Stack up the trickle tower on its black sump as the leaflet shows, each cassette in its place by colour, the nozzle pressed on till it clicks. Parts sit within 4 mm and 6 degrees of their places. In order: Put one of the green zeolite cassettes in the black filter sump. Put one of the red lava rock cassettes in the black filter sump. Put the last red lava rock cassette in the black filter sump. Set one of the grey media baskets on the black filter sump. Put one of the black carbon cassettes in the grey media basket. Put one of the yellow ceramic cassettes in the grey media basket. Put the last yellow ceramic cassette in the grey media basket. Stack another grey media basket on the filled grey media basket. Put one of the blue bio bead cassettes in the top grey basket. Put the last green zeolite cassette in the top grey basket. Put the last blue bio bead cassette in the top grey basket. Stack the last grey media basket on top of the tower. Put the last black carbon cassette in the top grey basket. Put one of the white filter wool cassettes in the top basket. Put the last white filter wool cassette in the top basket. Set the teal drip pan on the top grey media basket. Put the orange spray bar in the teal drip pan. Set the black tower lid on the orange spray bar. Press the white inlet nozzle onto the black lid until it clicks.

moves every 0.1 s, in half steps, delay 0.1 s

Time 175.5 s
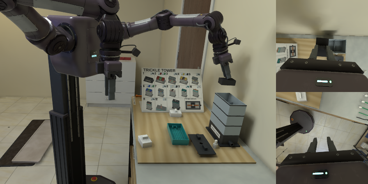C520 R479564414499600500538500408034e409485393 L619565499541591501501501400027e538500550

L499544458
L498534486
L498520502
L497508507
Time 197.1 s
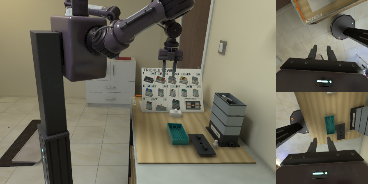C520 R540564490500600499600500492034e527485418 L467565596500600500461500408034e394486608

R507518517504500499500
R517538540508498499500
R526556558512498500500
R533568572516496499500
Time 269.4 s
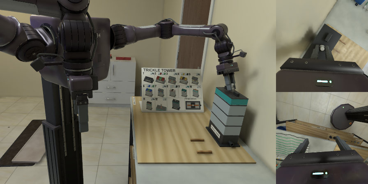C520 R466565370500600500462500593094e393488358 L620577487522591465416500446021e540511549

hold
hold
hold
L496496501
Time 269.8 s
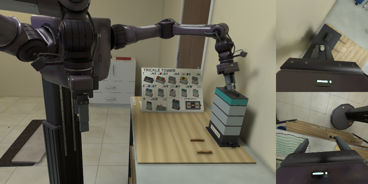C520 R466565370500600500462500593094e393488358 L620576488522591466416500446021e540511549

hold
L496498499500500500515
L496500499e503490491
L496488501e503488491
L496466501
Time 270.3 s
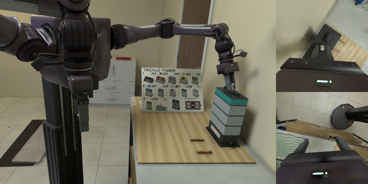C520 R466565370500600500462500593094e393488358 L620577487521591466416500446021e540510549

L496446501
L496432501
L495428507
L495434517
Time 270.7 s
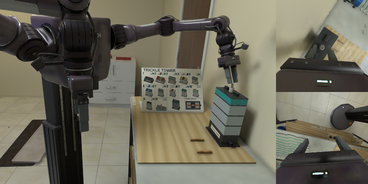C520 R466565370500600500462500593094e393488358 L620566488522591466416500446036e540507548

L495444529e493468495
L493454542e489472504
L491468556
L492484570
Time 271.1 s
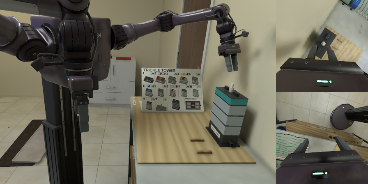C520 R466565370500600500462500593094e393488358 L619553494522591466416500446036e537501549

L493492578
L492496583e484498525
L492498570e483492521
L492498548e488492512
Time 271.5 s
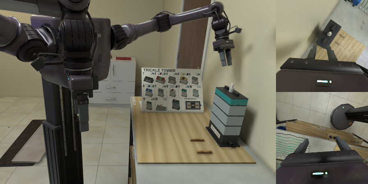C520 R466565371500600500462500593094e393488358 L618551511521591465416500446036e534502556

L493498528e494494503
L496496511
L496498503
hold
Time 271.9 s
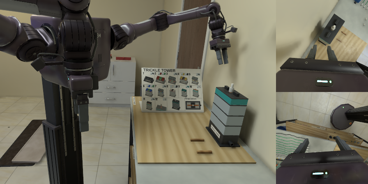C520 R466565370500600500462500593094e393488358 L617551518522591465416500447036e532502558

hold
hold
hold
hold
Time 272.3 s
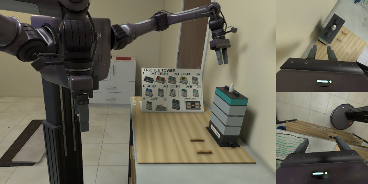C520 R466565370500600500462500593094e393488358 L617551519521591466416500446036e532502558

hold
hold
hold
hold
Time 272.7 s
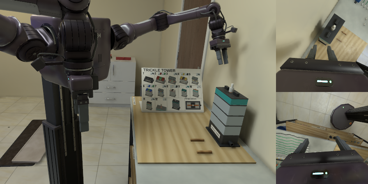C520 R466565370500600500462500593094e393488358 L617551519521591466416500446036e532502558

hold
hold
hold
hold
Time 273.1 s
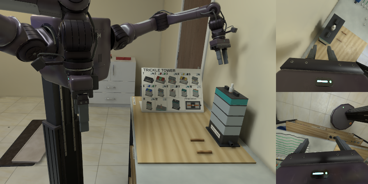C520 R466565370500600500462500593094e393488358 L617551519521591466416500446036e532502558

done
